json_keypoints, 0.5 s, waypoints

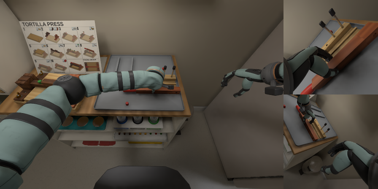R 428 -339 177, 0 0 -100, 94 34 0, 42, tips 13 12 104, 20 67 106, 6 67 105. L 554 -57 28, 0 0 -100, -100 1 0, 24, tips 13 -21 104, 20 -58 105, 6 -58 105. Base. Camera 141 -1 508, 61 1 -79, 1 -100 0
{"right": {"points": [428.0, -339.0, 296.7, 399.0, -349.4, 176.6, 457.4, -328.3, 176.7], "thumb": [12.7, 12.0, 104.5], "index": [20.1, 66.8, 105.6], "middle": [5.8, 66.6, 105.5]}, "left": {"points": [553.6, -56.2, 148.2, 531.6, -56.6, 28.2, 575.6, -57.0, 28.2], "thumb": [13.0, -21.0, 104.1], "index": [19.8, -57.6, 105.1], "middle": [6.1, -57.6, 105.1]}, "base": [0.0, 0.0, 0.000]}

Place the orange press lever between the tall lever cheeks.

{"right": {"points": [428.2, -339.0, 296.6, 399.0, -349.5, 176.5, 457.8, -328.2, 176.6], "thumb": [12.7, 11.3, 104.5], "middle": [5.9, 66.8, 105.4]}, "left": {"points": [554.0, -38.8, 189.7, 539.2, -39.1, 69.7, 568.5, -39.4, 69.6], "thumb": [16.0, -49.2, 93.0], "index": [17.9, -42.4, 99.9], "middle": [4.2, -43.7, 99.2]}, "base": [-0.1, 0.0, 0.000]}
